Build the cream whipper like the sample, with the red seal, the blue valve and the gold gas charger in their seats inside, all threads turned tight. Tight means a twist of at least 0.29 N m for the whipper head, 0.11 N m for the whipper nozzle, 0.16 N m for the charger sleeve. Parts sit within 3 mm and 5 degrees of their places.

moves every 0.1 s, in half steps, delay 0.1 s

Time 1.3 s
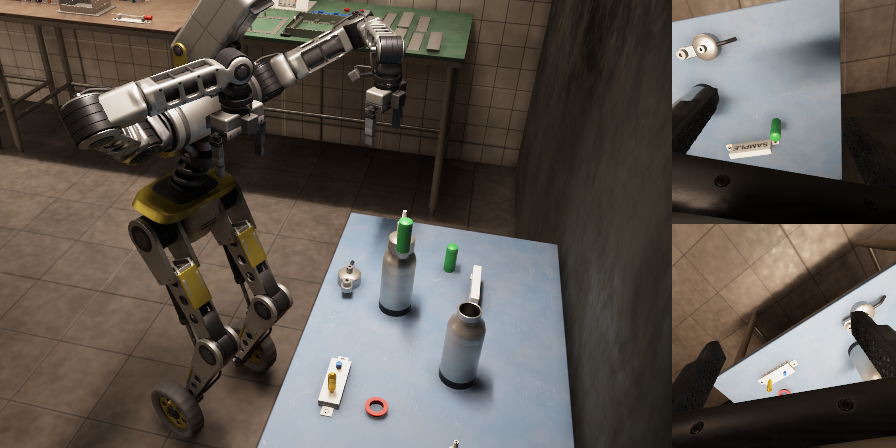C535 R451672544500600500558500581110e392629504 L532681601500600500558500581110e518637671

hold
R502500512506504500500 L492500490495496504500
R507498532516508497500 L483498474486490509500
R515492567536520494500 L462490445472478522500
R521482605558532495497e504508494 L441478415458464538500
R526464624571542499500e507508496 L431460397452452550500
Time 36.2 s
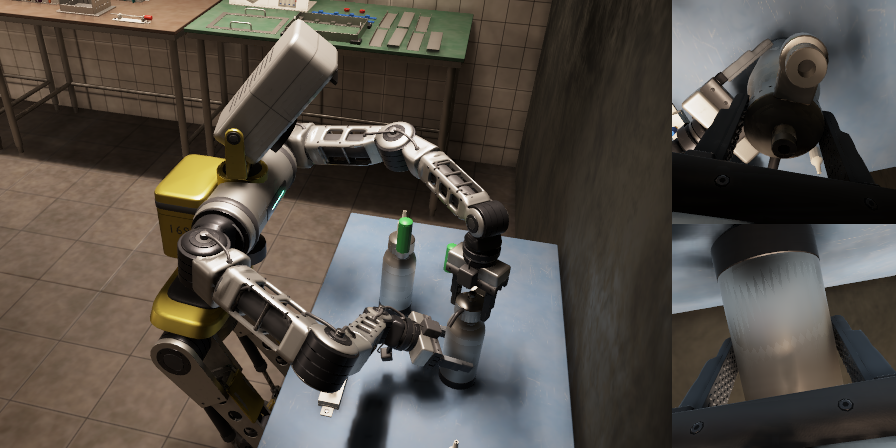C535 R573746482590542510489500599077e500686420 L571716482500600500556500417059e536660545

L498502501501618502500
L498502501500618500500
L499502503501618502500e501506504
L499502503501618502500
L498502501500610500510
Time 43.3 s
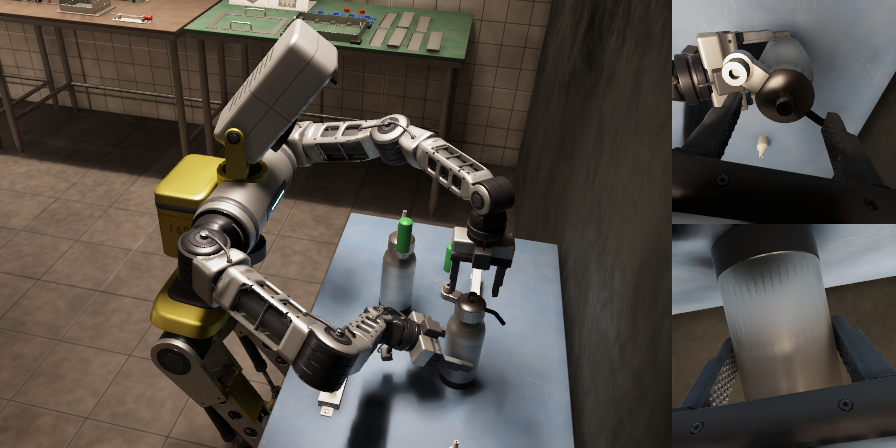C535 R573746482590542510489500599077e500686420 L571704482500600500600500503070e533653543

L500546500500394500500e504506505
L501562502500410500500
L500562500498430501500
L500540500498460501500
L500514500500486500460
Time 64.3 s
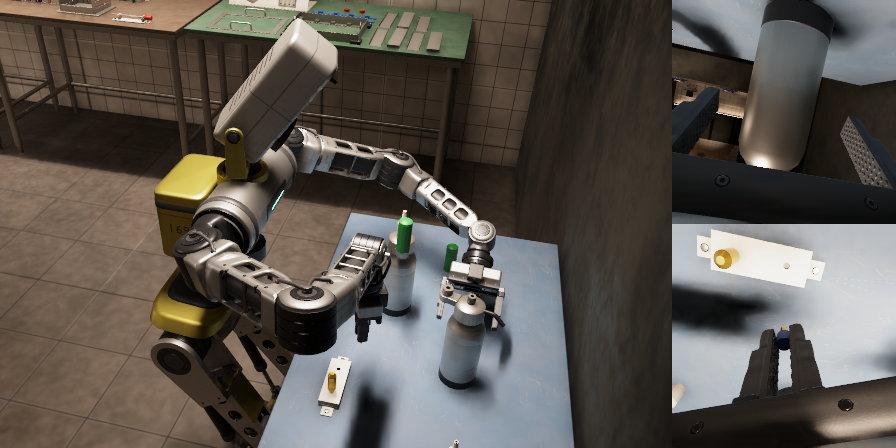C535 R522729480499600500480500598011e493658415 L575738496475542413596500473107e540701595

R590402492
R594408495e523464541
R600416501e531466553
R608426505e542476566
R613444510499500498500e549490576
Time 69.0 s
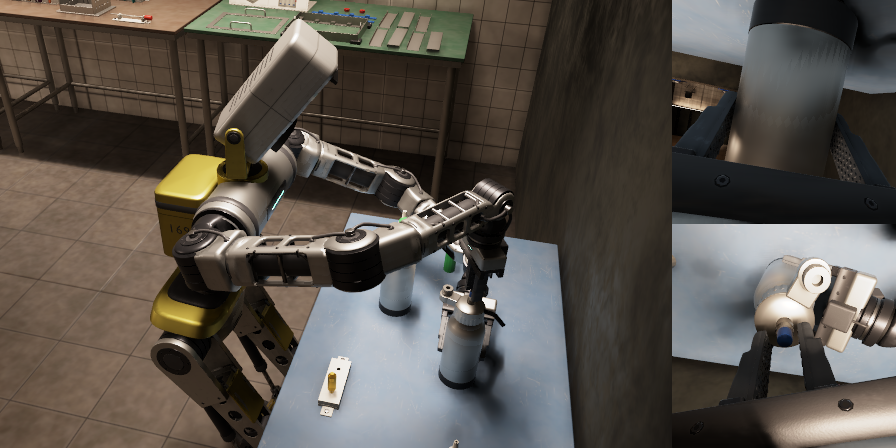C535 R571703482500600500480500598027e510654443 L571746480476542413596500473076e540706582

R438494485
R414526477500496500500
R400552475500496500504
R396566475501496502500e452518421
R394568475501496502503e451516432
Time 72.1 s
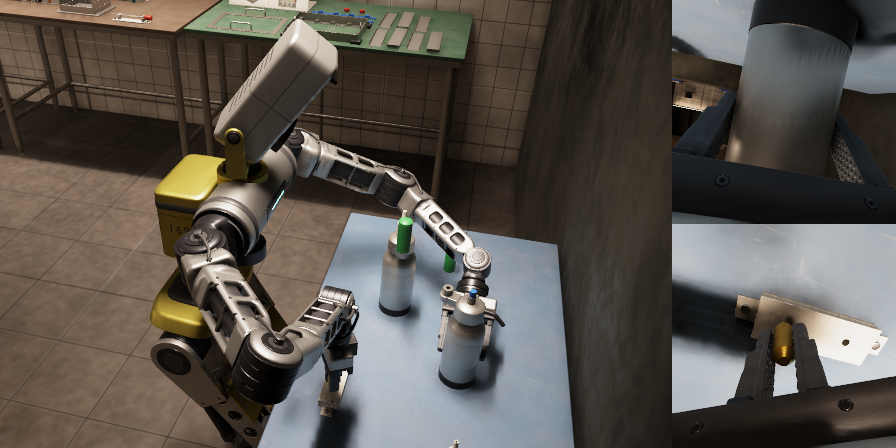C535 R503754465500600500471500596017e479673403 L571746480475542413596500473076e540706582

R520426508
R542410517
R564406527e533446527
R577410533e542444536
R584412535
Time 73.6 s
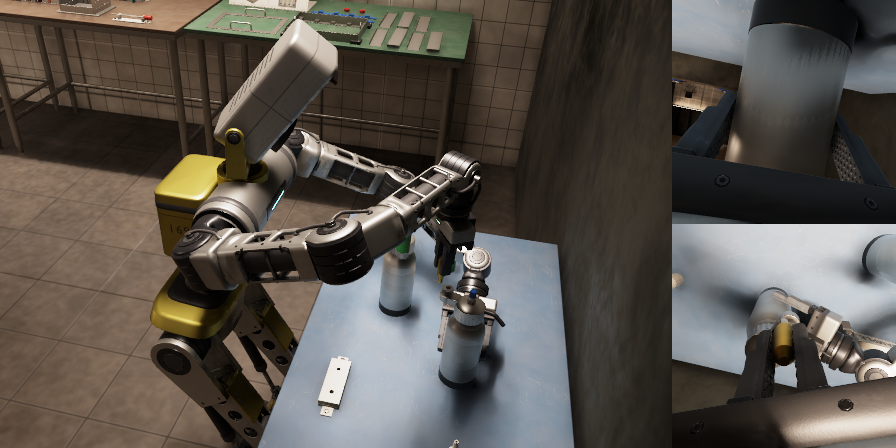C535 R558694488499600500470500596017e506647440 L571746480475542413596500473076e540706582

hold
hold
R501500497
hold
hold
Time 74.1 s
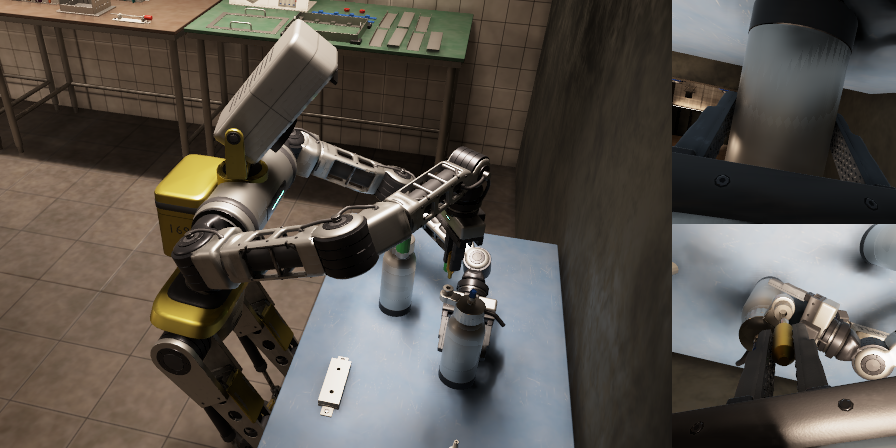C535 R560693489500600500470500596017e507647441 L571746480475542413596500473076e540706582

R500512500
R500522500
R499526498
R499524498
R500520500
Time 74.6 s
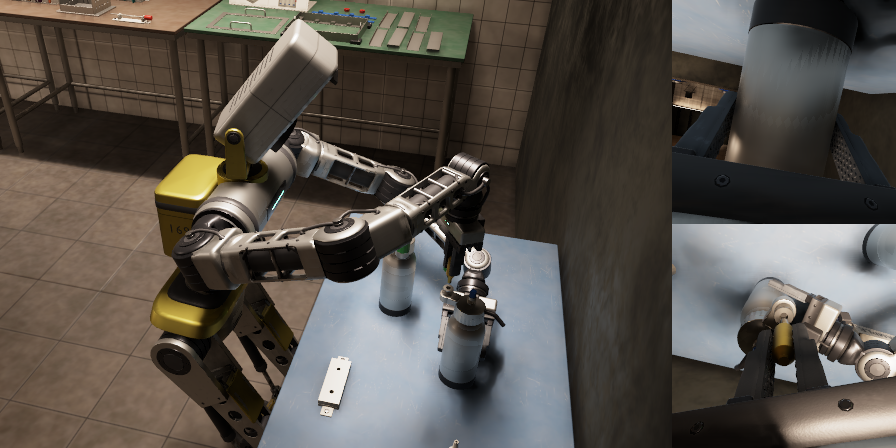C535 R560698489500600500471500596017e507649440 L571746480475542413596500473076e540706582

R500514500
R500510500
R500510500
hold
hold
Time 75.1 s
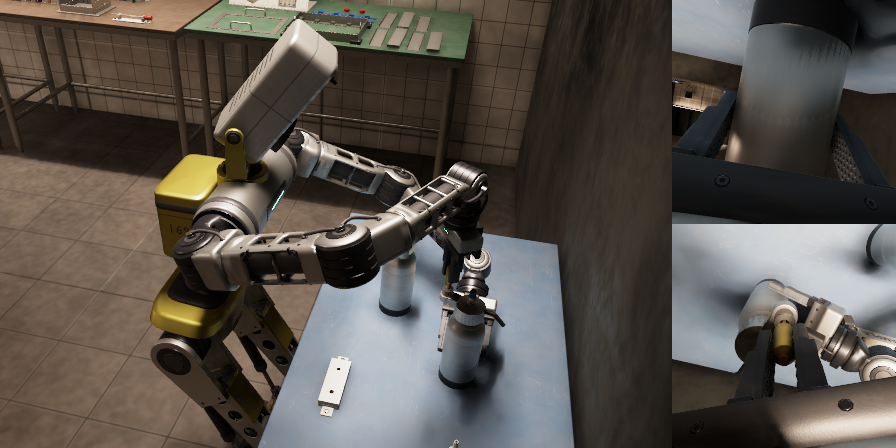C535 R560701489500600500471500596017e508651439 L571746480475542413596500473076e540706582

hold
R500504500
R500508500
hold
R500502500500500500513
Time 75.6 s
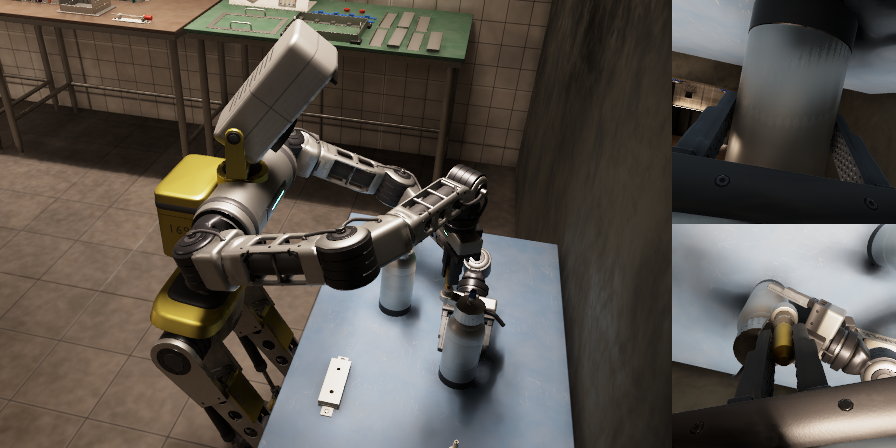C535 R560702489500600500470500596017e508651439 L571746480475542413596500473076e540706582

hold
hold
hold
R499494498
R502462499e493476509
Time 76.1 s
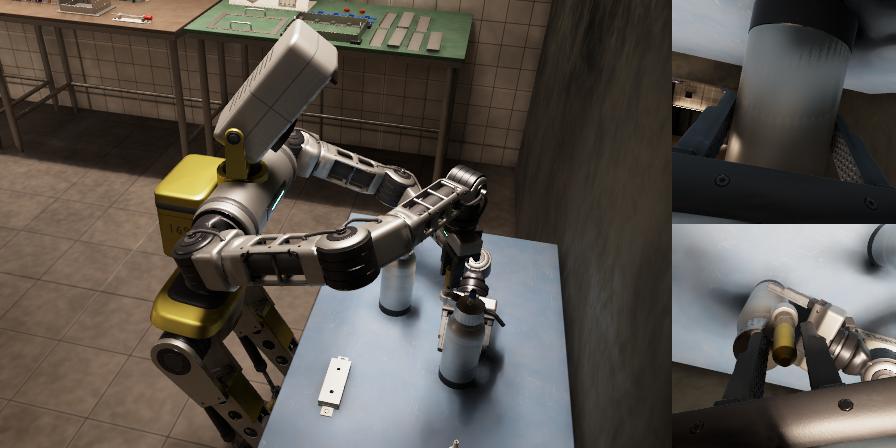C535 R560702489500600500470500596030e508651439 L571746480475542413596500473076e540706582

R499432496500500500503
R487446481
R479486458500498500500
R485534431
R495572413500498500505
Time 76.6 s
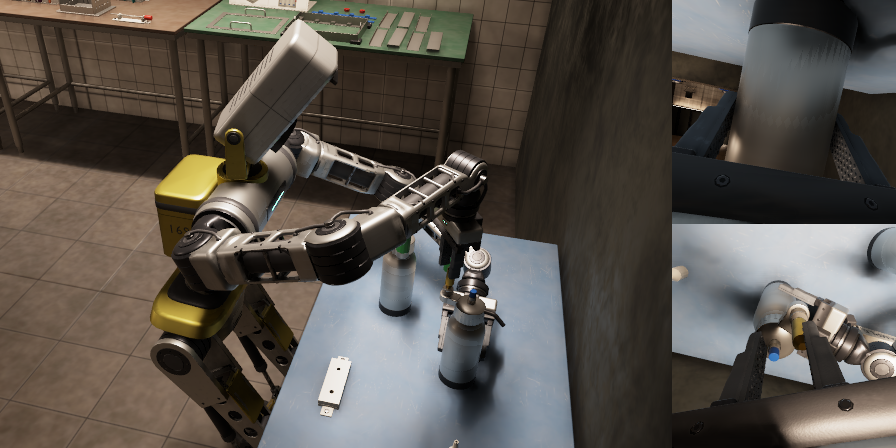C535 R557695480500600500470500595033e503648433 L571746480475542413596500473076e540706582

R503590404498496501500e476542436
R507590403498496501503e474542443
R507588404e474544450
R507588404500498500503e476546455
R509588404500496500500e476546462
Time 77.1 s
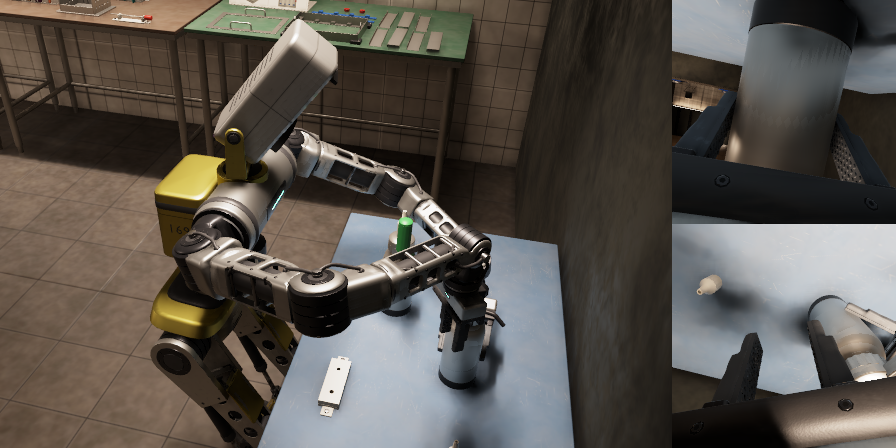C535 R559719454500600500467500594044e496660418 L571746480475542413596500473076e540706582

R509588404500498500503e478548467
R508586406500498500500e483546474
R505578411e487540481
R504560433500498500500e492526490
R503542454e496518495
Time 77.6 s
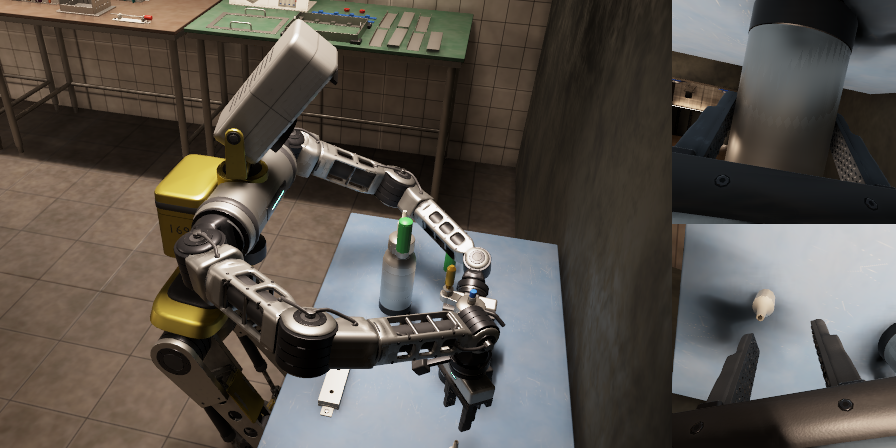C535 R560739432499600500465499594047e493670412 L571746480475542413596500473076e540706582

R503520478e497512497
Re497502499
hold
hold
hold
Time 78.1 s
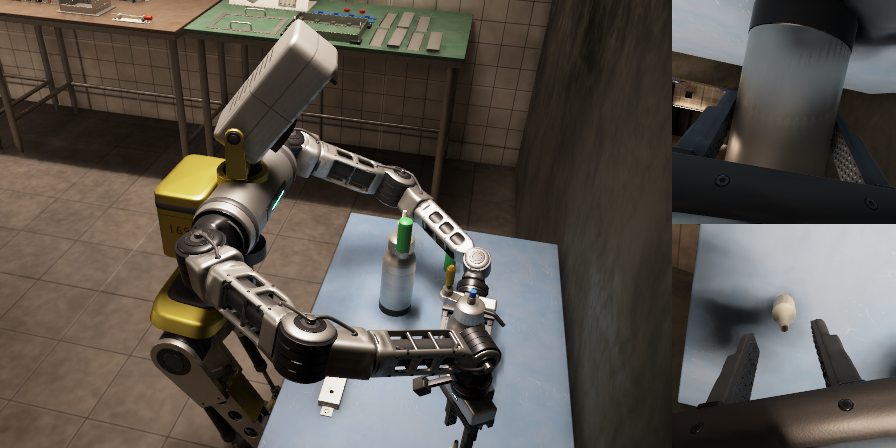C535 R561743428500600500465500594047e492672412 L571746480475542413596500473076e540706582

R500520500
R500544500
R500568500
R501578502
R500568500
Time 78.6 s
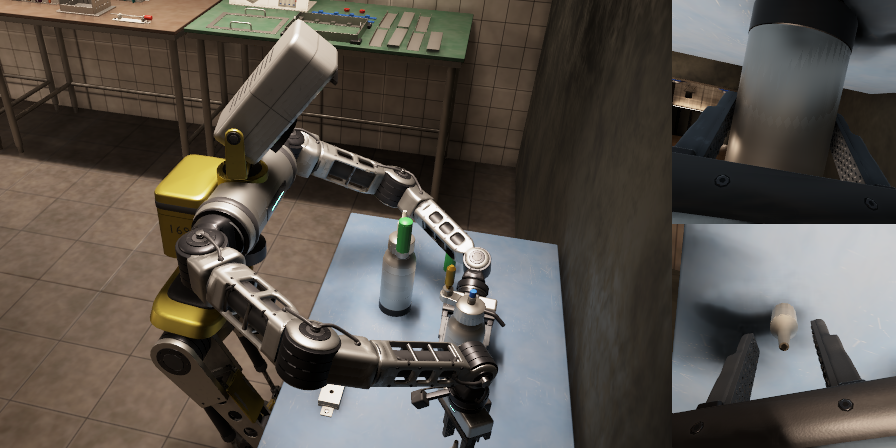C535 R561756428499600500465499594047e494679413 L571746480475542413596500473076e540706582

R500548500499500498500
R500524500
R500508500500500500460
R502500499500500500460
R500500500500500500460
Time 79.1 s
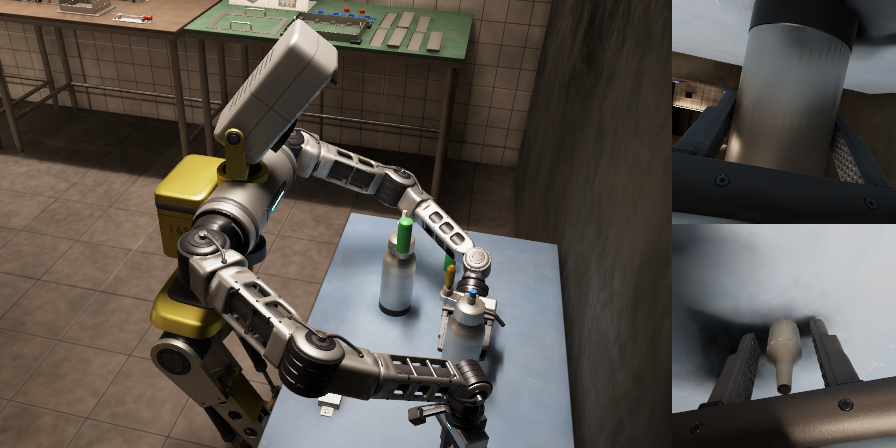C535 R561762428500600500465500594025e495682414 L571746480475542413596500473076e540706582

R500500500500500500490
R500498500500500500490
R500490500500500500490
R501476502500496500500
R503446514500484500500e499468496
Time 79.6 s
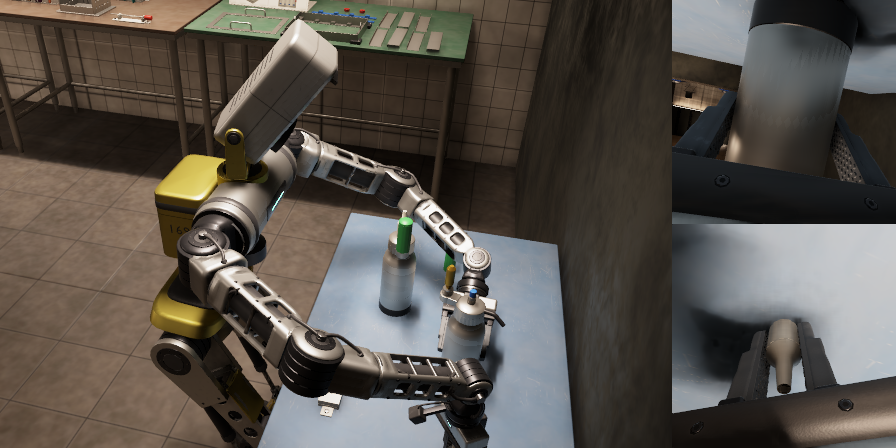C535 R561760428500600500464500593025e494681413 L571746480475542413596500473076e540706582

R505418532500466500500e500454500
R508402554500442500500
R511398575500422500500
R514398582501412502500
R514398582501410502500e527454535
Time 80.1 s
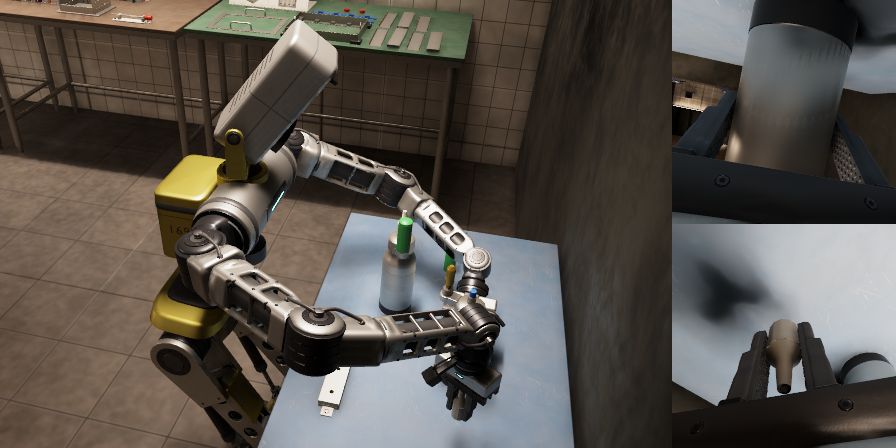C535 R563735444500600500419500559025e497670416 L571746480475542413596500473076e540706582

R512398585500408500500e529452541
R512398585500408500500e528456545
R512400585500406500500e531460553
R515402588500404500500e532462561
R515410592500400500500e532464569
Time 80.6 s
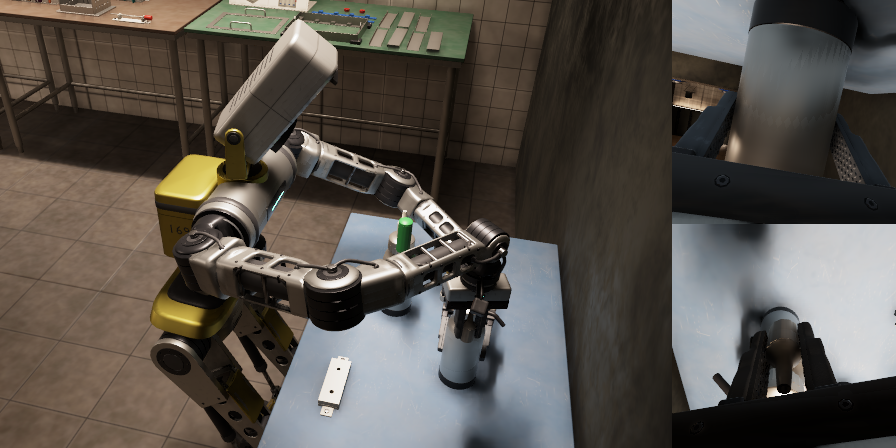C535 R567708466500600500403500476025e505658430 L571746480475542413596500473076e540706582

R514424590500402500500e529470572
R511450575500418500500e523482562
R508474552500440500500e515492543
R505490526502468499500
hold
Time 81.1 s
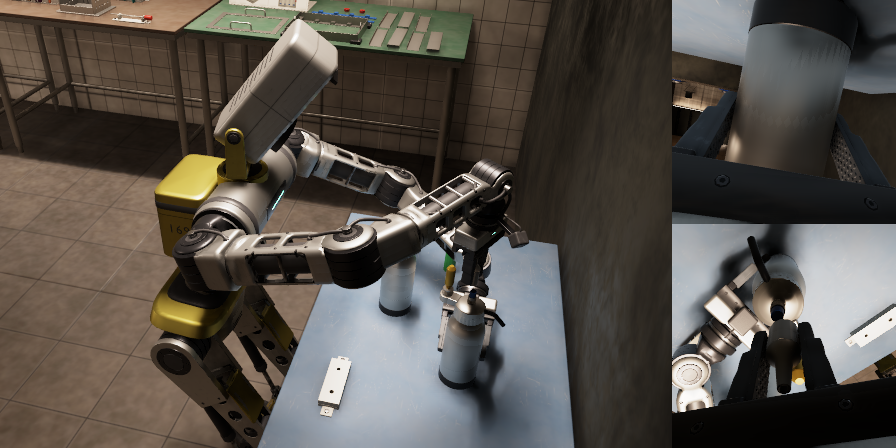C535 R569695484500600500437500422025e511654444 L571746480475542413596500473076e540706582

hold
R500502500
hold
hold
R508510493
R515520488
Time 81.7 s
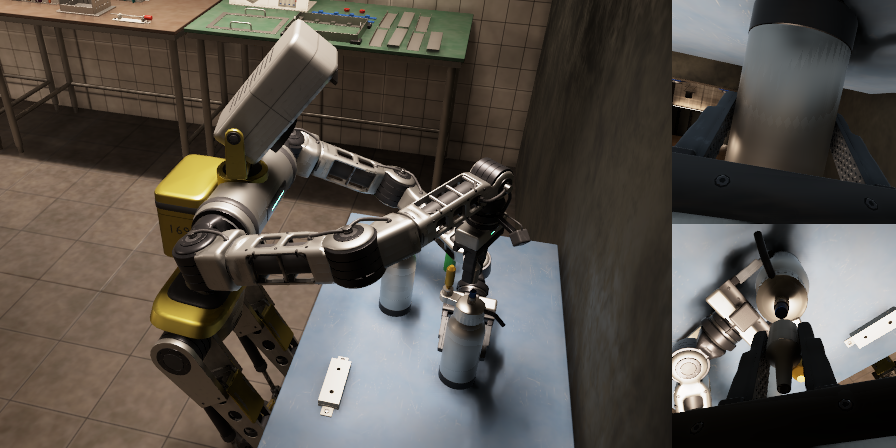C535 R570696483500600500437500422025e511654443 L571746480475542413596500473076e540706582

R512530492
R503532497
R499528498
R500520500
hold
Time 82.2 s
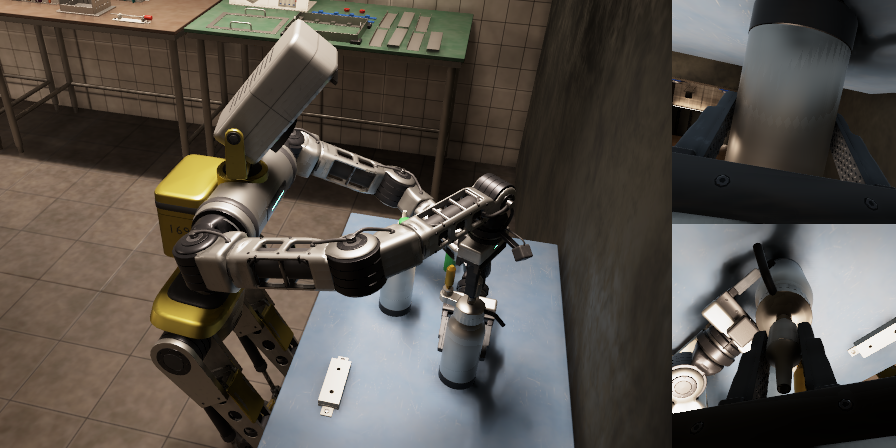C535 R571704482500600500437500422025e512658442 L571746480475542413596500473076e540706582

hold
hold
R499500498500492500500
R499502498500484500500
R500504500500474500500
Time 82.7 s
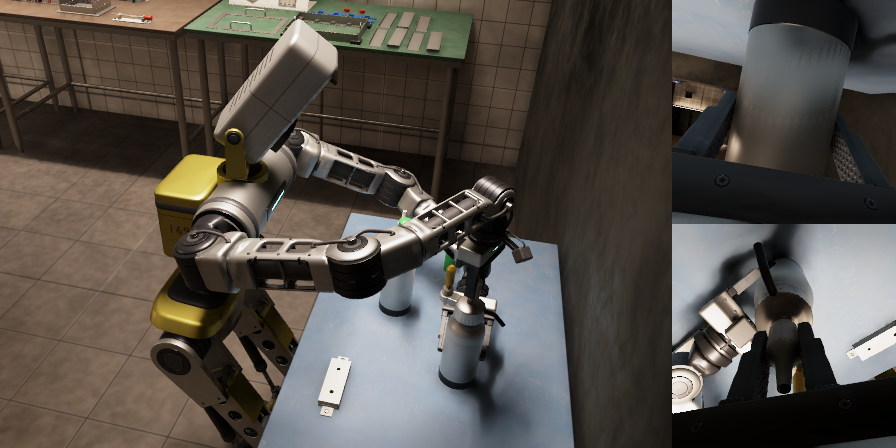C535 R571704482500600500442500419025e512658442 L571746480475542413596500473076e540706582

R500506500500462500500
R500506500500454500500e500500500
R500506500500448500500
R501506502500444500500
R500506500500444500500
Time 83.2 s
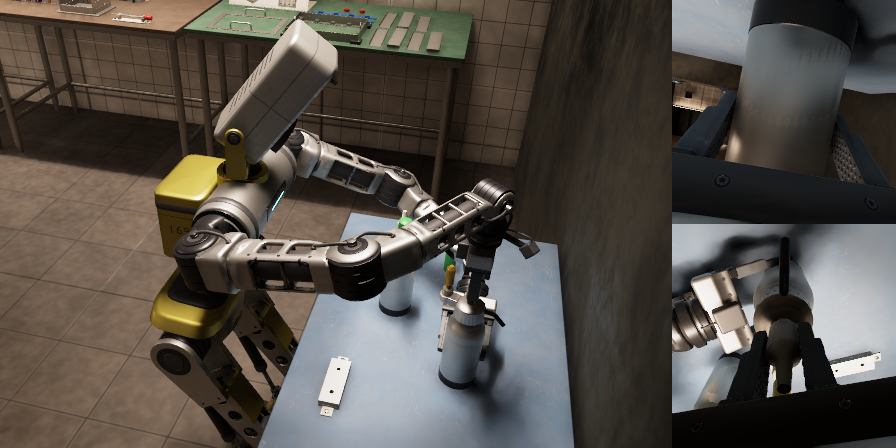C535 R571705482500600500476500403025e512659442 L571746480475542413596500473076e540706582

R500504500500450500500
R500504500500460500500
R500502500500478500500
hold
hold
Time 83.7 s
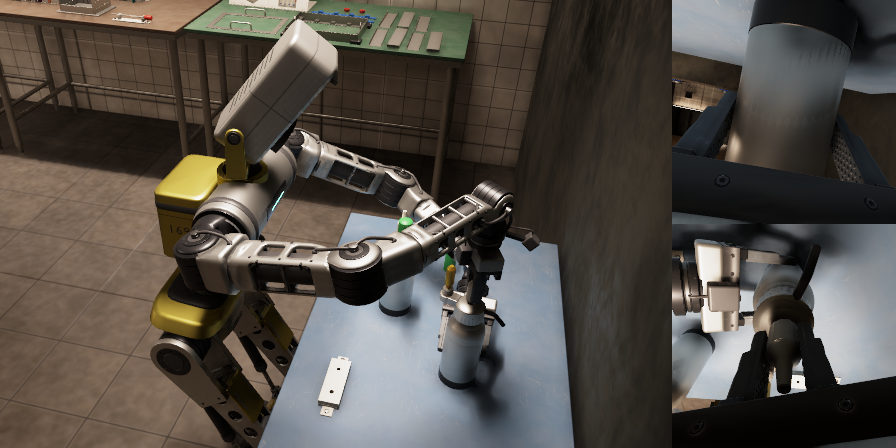C535 R571706482500600500510500401025e512661442 L571746480475542413596500473076e540706582

R500504500500500500500
R500510500
R500514500
R500512500
R499508498
